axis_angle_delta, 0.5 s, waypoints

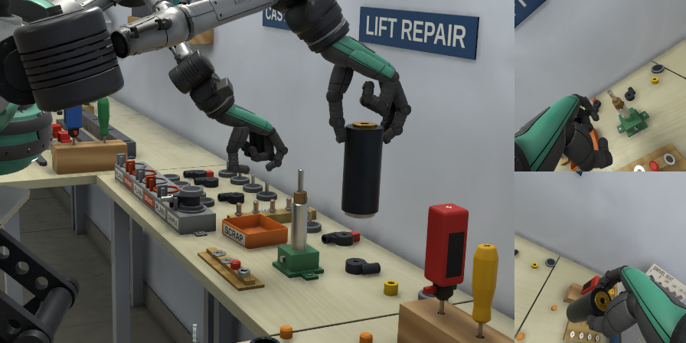R 608 -180 325, 1 -2 -100, 99 17 1, 44, tips 16 17 124, 24 76 125, 6 77 125, -10 43 56, -22 41 51. L 473 187 175, 9 -6 -99, -91 -41 -6, 19, tips 16 -23 107, 17 -71 108, 7 -44 74, -10 -40 66, -21 -39 59. Camera 444 -1297 535, 2 97 -23, 100 -1 2

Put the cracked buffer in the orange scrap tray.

right position: 0.0 0.0 0.2; rotation: -0.78 -0.23 0.58 0.5; gripper: 2.9; thumb: 0.1 2.5 -0.6; index: -0.1 -1.2 -0.2; middle: 0.0 -1.2 -0.3; ring: 0.0 0.0 0.0; little: 0.1 -0.1 0.1
left position: 7.6 -1.9 -0.6; rotation: 0.00 -0.16 -0.99 0.6; gripper: 2.0; thumb: 0.0 0.0 0.0; index: 0.0 -0.1 0.0; middle: 0.0 0.0 0.0; ring: 0.0 0.0 0.0; little: 0.0 0.0 0.0
